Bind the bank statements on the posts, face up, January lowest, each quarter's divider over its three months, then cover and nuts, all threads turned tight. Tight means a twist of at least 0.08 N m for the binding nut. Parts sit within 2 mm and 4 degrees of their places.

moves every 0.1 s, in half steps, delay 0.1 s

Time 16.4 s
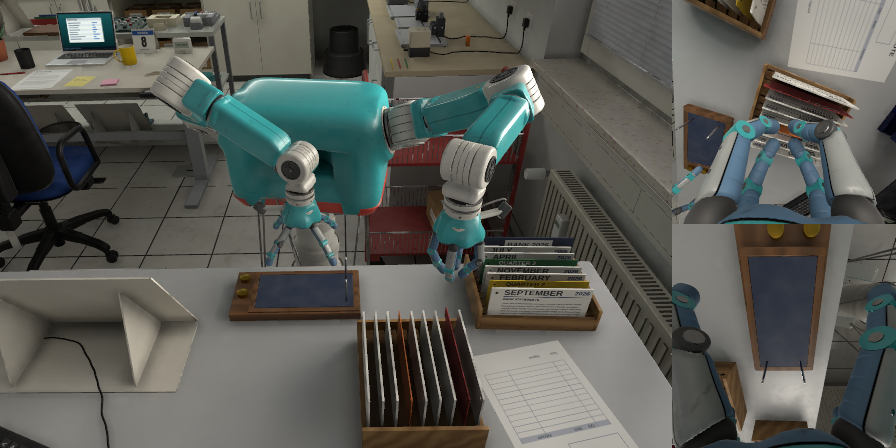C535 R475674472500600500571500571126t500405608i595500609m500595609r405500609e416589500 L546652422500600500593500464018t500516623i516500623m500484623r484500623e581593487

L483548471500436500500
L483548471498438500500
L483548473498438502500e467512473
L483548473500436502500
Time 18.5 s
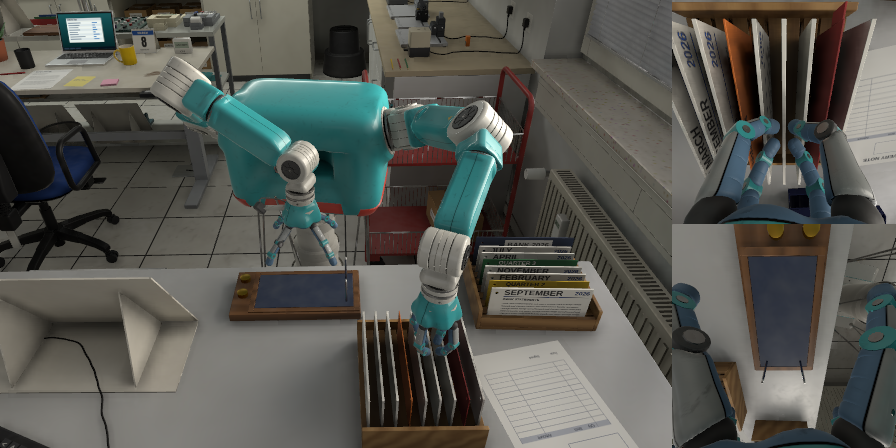C535 R475674472500600500571500571126t500405608i595500609m500595609r405500609e416590500 L538681406500600500571500571018t500516623i516500623m500484623r484500623e563605471

L500508502
L500508502
L500508502
L500508502
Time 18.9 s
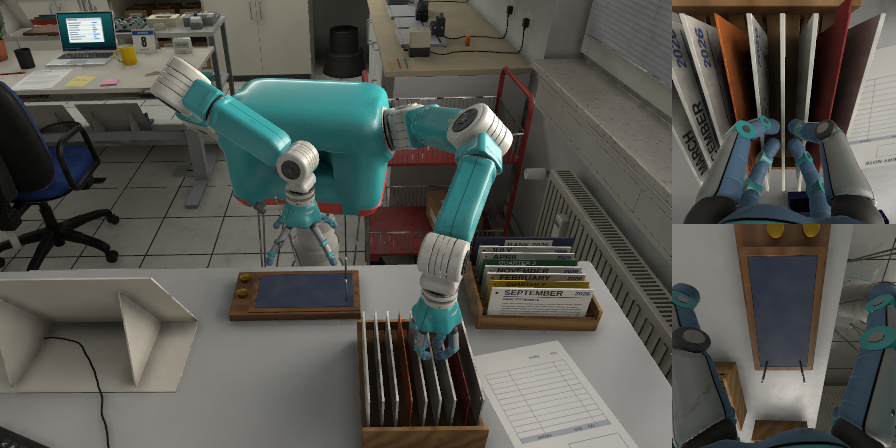C535 R475674472500600500571500571126t500405608i595500609m500595609r405500609e416590500 L538683406500600500571500571018t500516623i516500623m500484623r484500623e563606470

L500506502
L500502502
L500500502
hold
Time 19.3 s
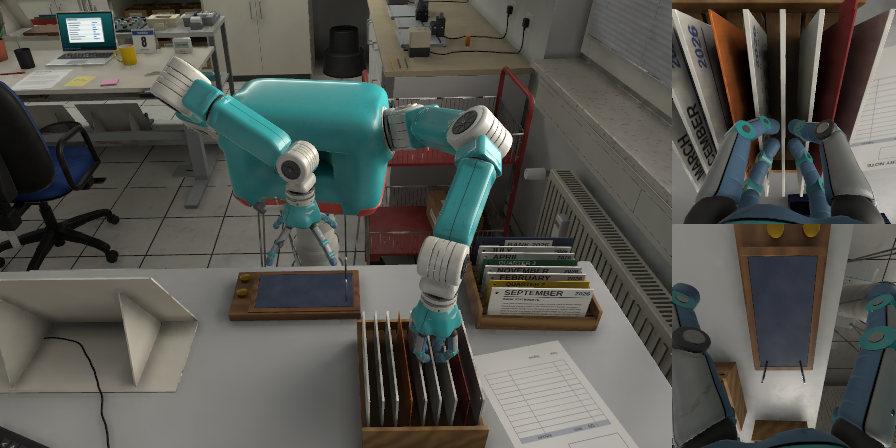C535 R475674472500600500571500571126t500405608i595500609m500595609r405500609e416590500 L538685406500600500571500571018t500516623i516500623m500484623r484500623e563607470

hold
hold
R500494502 Lt500495500i495500500m500506500r505500500
R500492502
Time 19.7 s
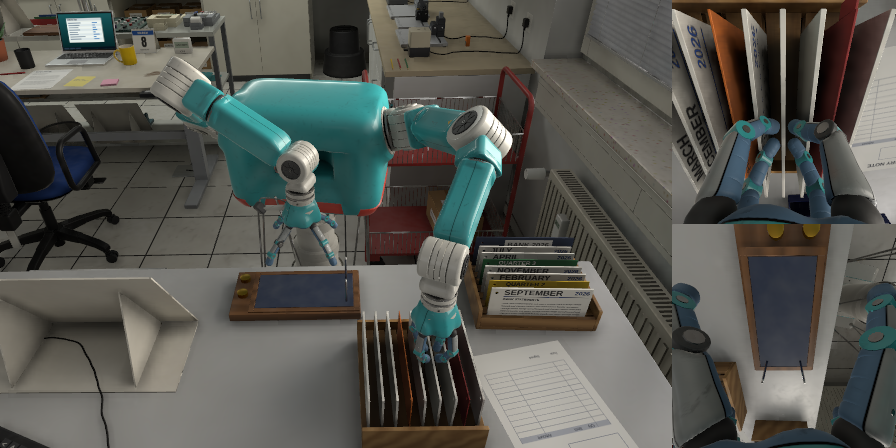C535 R475674472500600500571500571126t500405608i595500609m500595609r405500609e416590500 L538685406500600500571500571018t500516623i516500623m500484623r484500623e563607470

R500492502 Lt500495500i495500500m500506500r505500500
R500490502 Lt500495500i494500500m500506500r505500500
R500482502 Lt500499500i494500500m500502499r505500500
R500472502 Lt500498498i497500498m500505497r503500498
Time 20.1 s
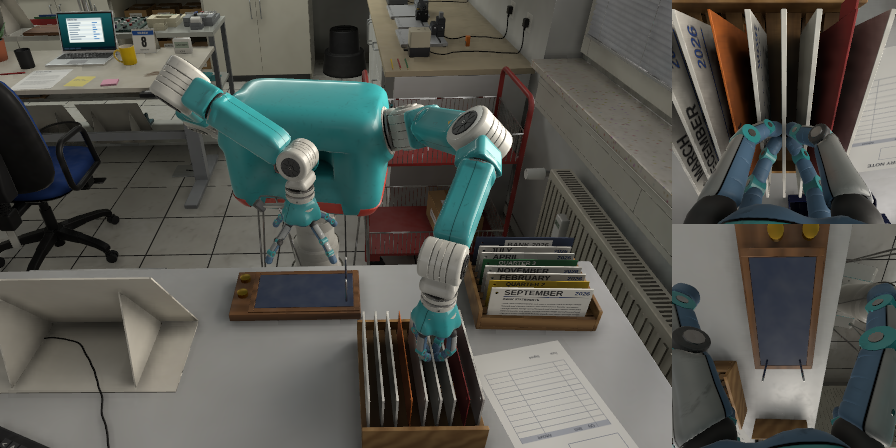C535 R475672472500600500571500571126t500405608i595500609m500595609r405500609e416589500 L538685406500600500571500571008t500510624i511500624m500490625r489500624e563607470

R502456502 L500492502t500494496i492500495m500510494r508500495
R502442502500498498500 L500484502t500490494i487500491m500515491r513500491
R504440502496494496500 L500460502t500489494i485500491m500516491r515500491
R504450500492490494500 L500436502i486500492r514500492
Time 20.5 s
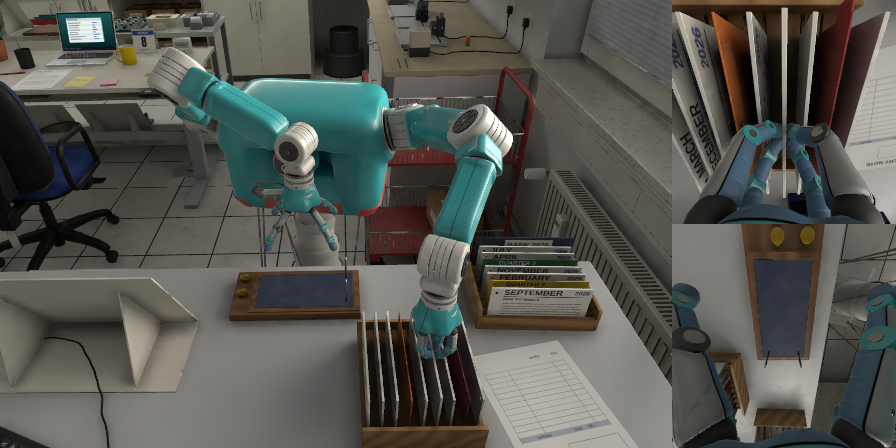C535 R475662471501600499570500572126t500405608i595500609m500595609r405500609e414586502 L538683406500600500571500571005t500509623i509500623m500491623r491500622e563606470

R506468498490486492500 L500412502
R508482496488484490500 L500396502
R510490496486482489500 L500392504500502500500
R510492498486480489500 L500398506500504500500
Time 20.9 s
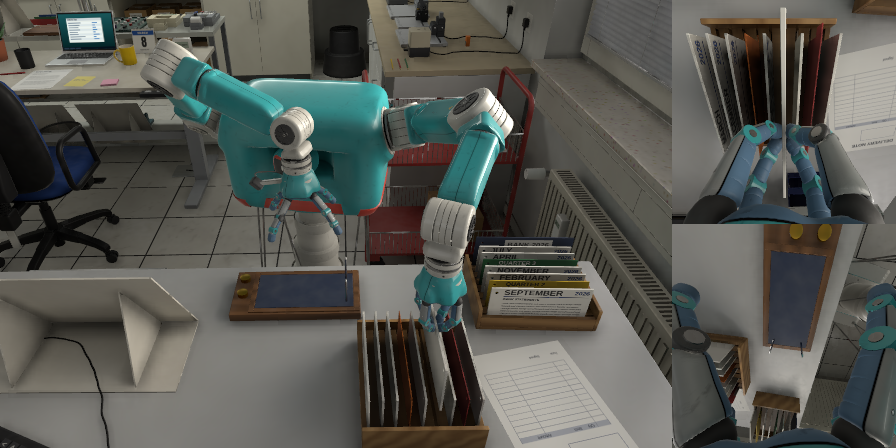C535 R477656470507599491562502579126t500405608i595500609m500595609r405500609e411582504 L538663406500600500571500571004t500509622i509500623m500492623r491500622e563600473

R510494498486480489500 L496420510500514502500
R510494496486480489500 L493444514500528504500
R510494494486480489500 L493470520500542506500
R510494496486480489500 L491488526500554508500
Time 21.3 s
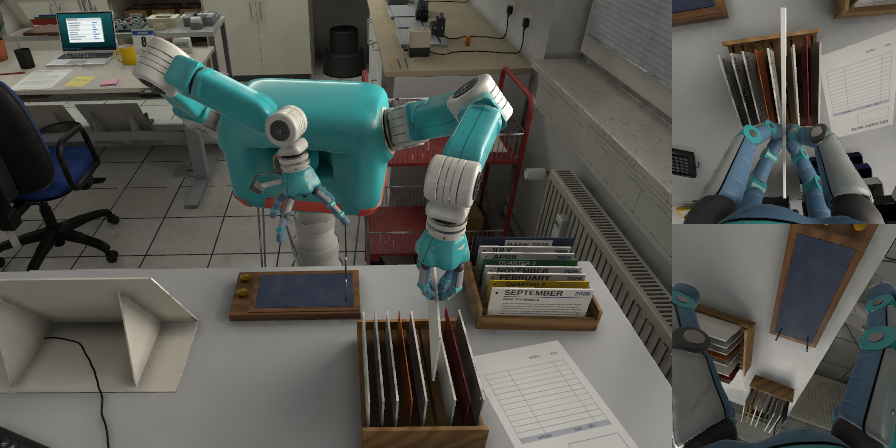C535 R479655469518597482549507587126t500405608i595500609m500595609r405500609e407581505 L537648408498600500581502559004t500509622i509500623m500492623r491500622e563594476

R510494496483480487500 L487496531500560510500
R510494496485482487500 L487496533498562510500
R508494496486482489500 L487496531496564510500
R508494496486480489500 L487498531494564510500e527498515
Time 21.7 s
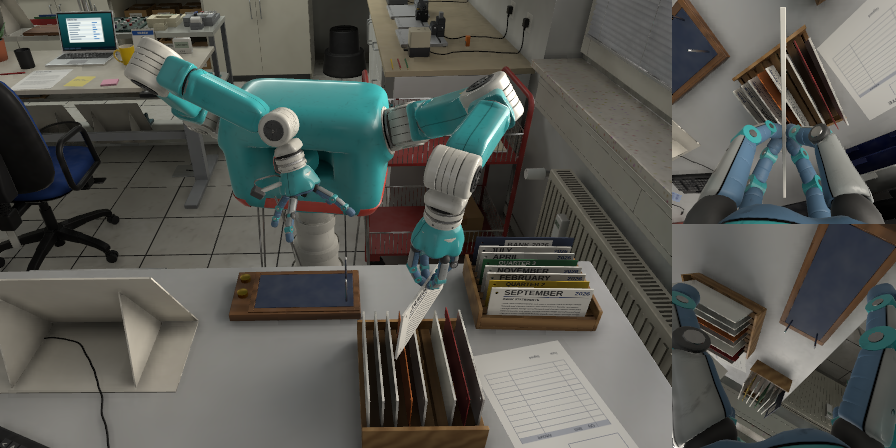C535 R482655467530592475537513592126t500405608i595500609m500595609r405500609e402581505 L534648415491600502598509517004t500509622i509500623m500492623r491500622e569594479

R510494494486480489500 L485498533494562512500e527498515
R510494494486480489500 L485496533494562512500
R510494496486480489500 L489498530492564512500
R510494496486482489500 L489498530490564512500
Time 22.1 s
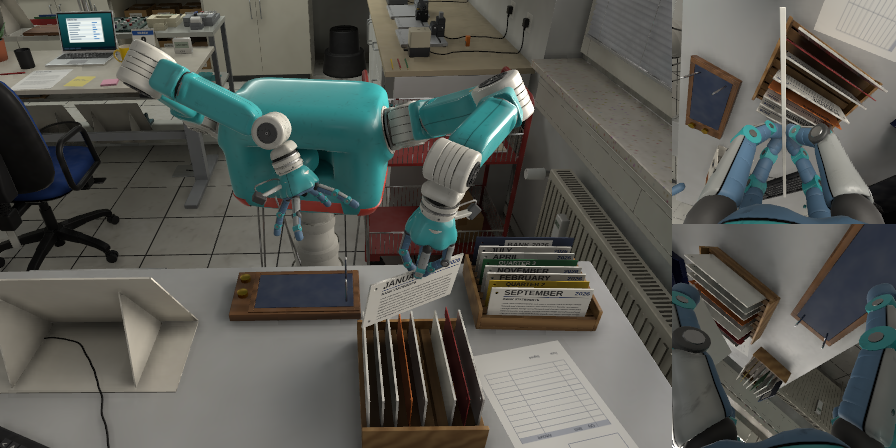C535 R484654466542586470524521595126t500405608i595500609m500595609r405500609e398582504 L531648421483599504594517469004t500509622i509500623m500492623r491500622e575594482

R510492494483482487500 L487496533490562512500
R508494496483480487500 L487496533488562512500
R508496496486480489500 L487498531488562512500
R510496494486480489500 L487498531486562513500
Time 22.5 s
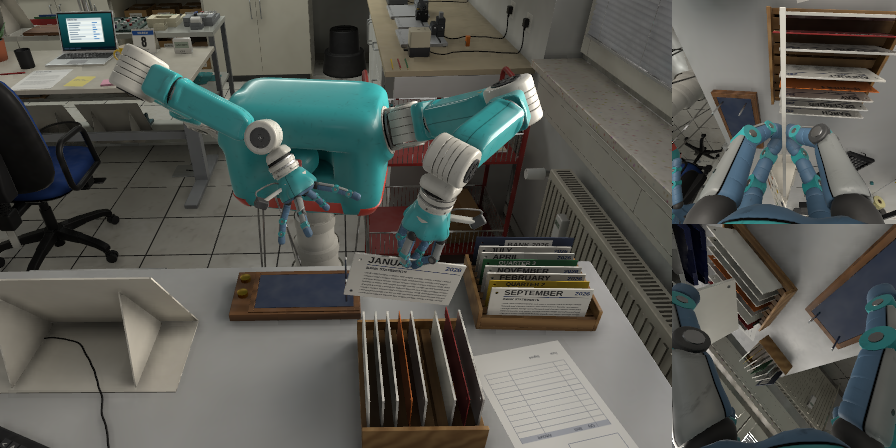C535 R486653464554578467512531594126t500405608i595500609m500595609r405500609e394584504 L528648428476597506566521428004t500509622i509500623m500492623r491500622e581596484

R510494494486480489500 L487496531485560515500
R510492494486482489500 L487496533485560515500
R510492494486482489500 L485498533484560513500e516506511
R510494494486480489500 L487498531482560513500e517504513
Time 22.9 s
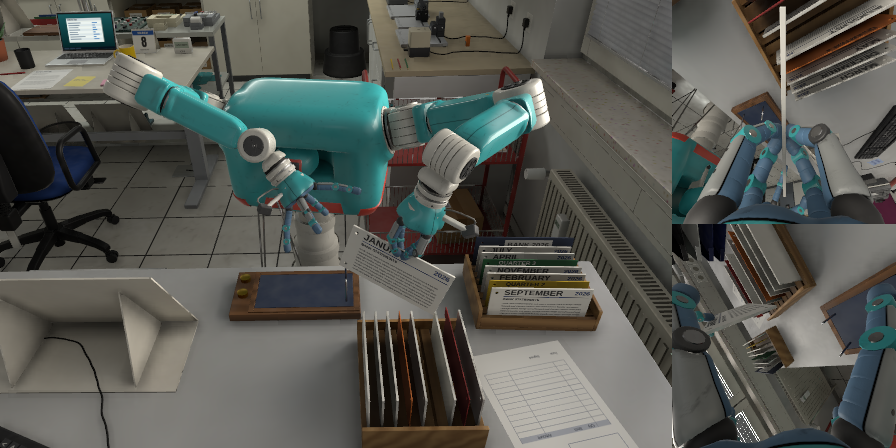C535 R489652462565569468502541591126t500405608i595500609m500595609r405500609e391587502 L525648435469595508525516404004t500509622i509500623m500492623r491500622e586599487

R510494494485480487500 L487496531481560515500
R510494494483480487500 L487498533481560517500
R510494494486480489500 L487498533479560515500
R510494494486480489500 L487496531477558515500
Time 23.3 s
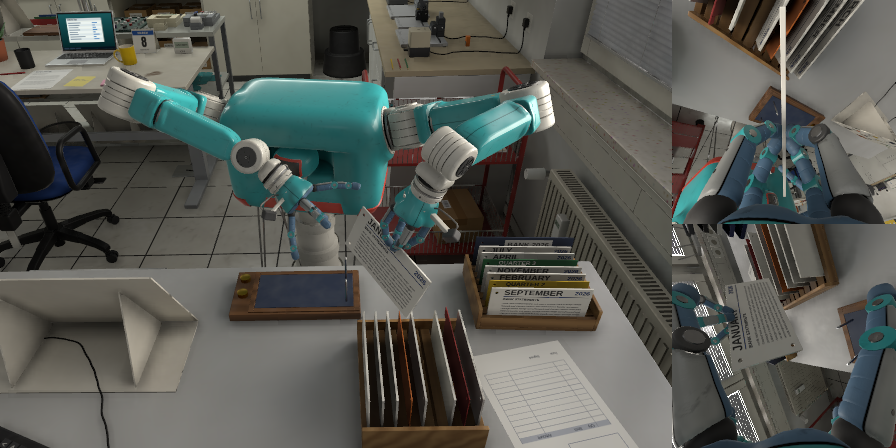C535 R491651461576559471492552585126t500405608i595500609m500595609r405500609e387593499 L522648441463592510478502402004t500509622i509500623m500492623r491500622e590601489

R508496496488482488500 L487498531477558517500
R512498496490484490500 L487498531477558517500t500491495i486501491m499514492r514501492
R522504493492490494500 L487498531477556515500
R532512493494494496500 L489496528477552515500
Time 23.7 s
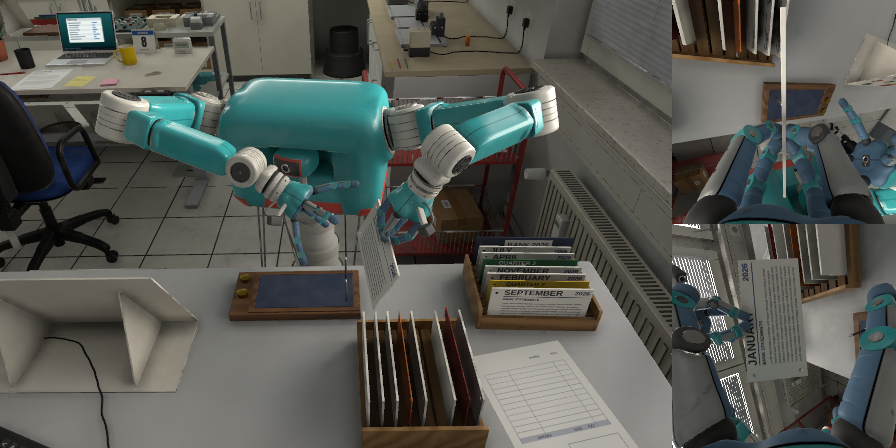C535 R494651459583551476486560579126t500405608i595500609m500595609r405500609e383603495 L519648448456589512440480423004t500509622i509500622m500492623r491500622e594604492

R546522490 L491496524480542513500e510502512
R552528490 L493498518484530511500
R542522490 L496496512490518506500
R528512495 L500498506496508502500
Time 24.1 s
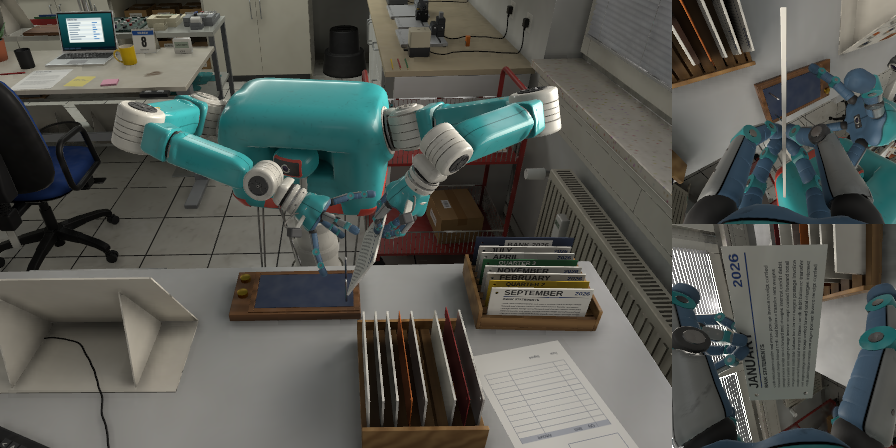C535 R504656457584549477485562577126t500405608i595500609m500595609r405500609e392608492 L517648452452587513423465446004t500509622i509500622m500492623r491500622e596605494

R512504498 Li487501492m499514492r514501492
hold
hold
R500498502 L500496502
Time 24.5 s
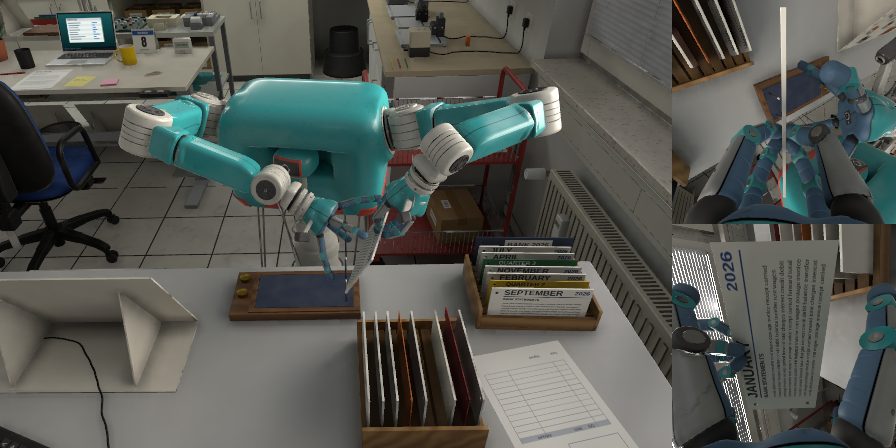C535 R506657456584549477485562577126t500405608i595500609m500595609r405500609e396609491 L517648453452587513422464448004t500509622i509500622m500492623r491500622e597605494

R502498502
R518506497498498498500
R532512493498496496500
R534514493498496496500
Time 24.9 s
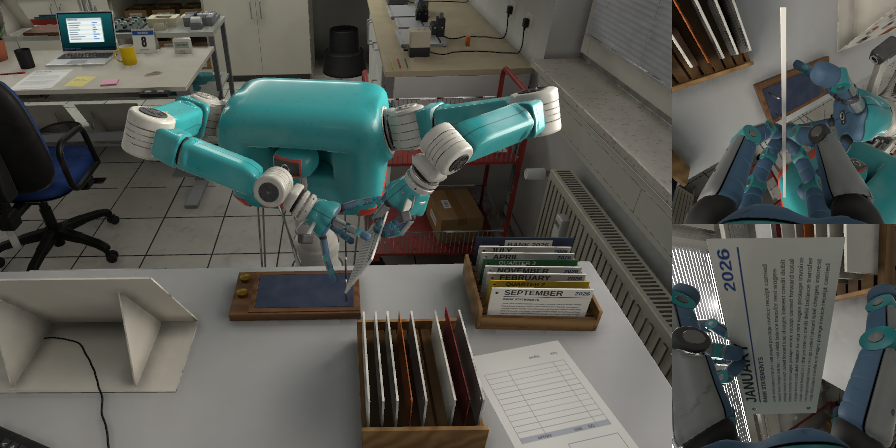C535 R509659455585548477485562577126t500405608i595500609m500595609r405500609e397610490 L517648453452587513422465448004t500509622i509500622m500492623r491500622e597605494

R526510493498498496500
R514504497 Li486501492m499514492r514501492
Li486501492m499514492r514501492
Li486501492m499514492r514501492
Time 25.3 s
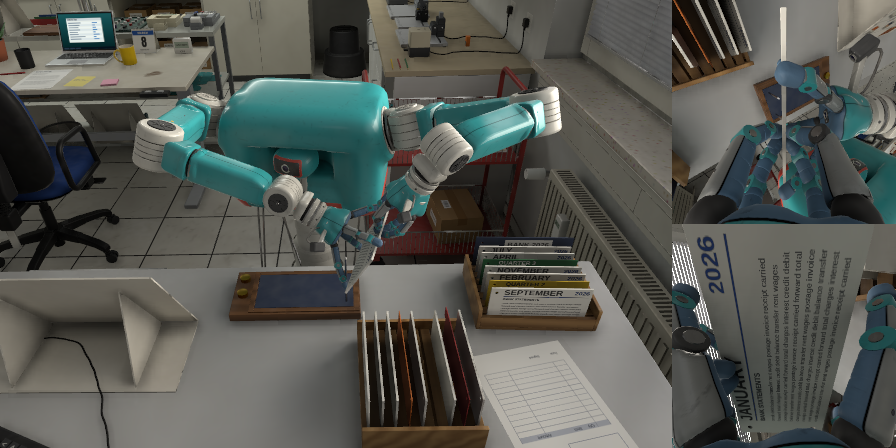C535 R513661454586546478485563576126t500405608i595500609m500595609r405500609e401617488 L517648453452587513422465448004t500509622i509500622m500492623r491500622e597605494

Li486501492m499514492r514501492
Rt500504503i496500503m500496503r504500503 Li486501492m499514492r514501492
R502496502t500512509i488500508m500488508r512500508 Li486501492m499514492r514501492
Rt500512509i488500508m500488508r512500508 Li486501492m499514492r514501492
